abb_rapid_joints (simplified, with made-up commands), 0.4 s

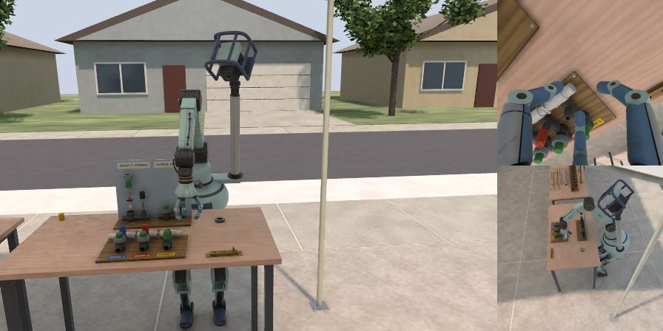R joints 4 21 103 0 45 -24, 466 -32 103, 0 -1 -100, 94 34 0, 59, tips 0 -38 147, 32 19 147, -33 19 146. Torso joints 160. Base. Camera 2027 84 685, -97 9 -23, 10 100 -1
MoveAbsJ [3.6,21.4,102.6,0.4,44.6,-23.8], v10, fine, tool0;
g_MoveTo 59.0;
Set_thumb [0.0,-37.7,146.8];
Set_index [32.3,18.6,146.7];
Set_middle [-32.5,18.7,146.4];
Set_torso [159.7];
Set_base [0.0,0.0,0.0];

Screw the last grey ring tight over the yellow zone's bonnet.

MoveAbsJ [-4.8,13.7,121.2,-1.4,33.9,-52.9], v300, fine, tool0;
g_MoveTo 59.7;
Set_thumb [0.0,-37.6,146.8];
Set_index [33.2,18.8,146.6];
Set_middle [-32.6,18.8,146.3];
Set_base [-0.1,0.1,0.0];
